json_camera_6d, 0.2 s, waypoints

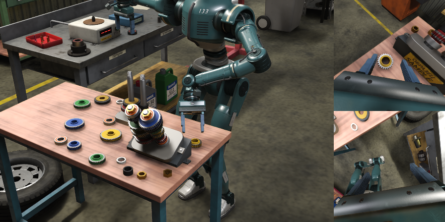R -218 -429 2304, 3 88 47, -68 -33 65, 110. L 108 77 1820, 3 95 -30, -100 3 -1, 66. Base. Camera 985, -2 -89 -46
{"right": {"position": [-0.218, -0.429, 2.304], "rotation": [-0.730, 0.338, -0.593, -0.682, -0.325, 0.655], "gripper": 0.110}, "left": {"position": [0.108, 0.077, 1.820], "rotation": [-0.001, -0.304, -0.953, -1.000, 0.028, -0.008], "gripper": 0.066}, "base": [0.000, 0.000, 0.000]}

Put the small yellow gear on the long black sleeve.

{"right": {"position": [-0.218, -0.429, 2.304], "rotation": [-0.730, 0.338, -0.593, -0.682, -0.325, 0.655], "gripper": 0.110}, "left": {"position": [0.110, 0.081, 1.820], "rotation": [0.005, -0.304, -0.953, -0.999, 0.032, -0.015], "gripper": 0.066}, "base": [0.000, 0.000, 0.000]}
